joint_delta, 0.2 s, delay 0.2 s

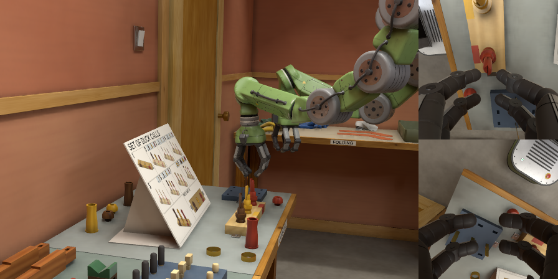R joints 15 -28 59 80 122 146 -13, 409 -285 987, 0 1 -100, -50 87 0, 24, tips 19 -20 131, 18 20 131, -18 20 131, -18 -20 131. L joints -34 22 22 56 141 128 -18, 486 -106 950, -9 -7 -99, 99 -13 -8, 19, tips 19 17 146, 18 -17 146, -18 -18 146, -18 17 146. Torso joints 847. Base. Camera 205 1490 1301, 26 -95 -15, -96 -26 3

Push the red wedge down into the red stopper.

R500500500500500500500499t500500500i500500500m500500500r500500500 L503523481481515476510501t500500500i500500500m500500499r500499500 B500500500
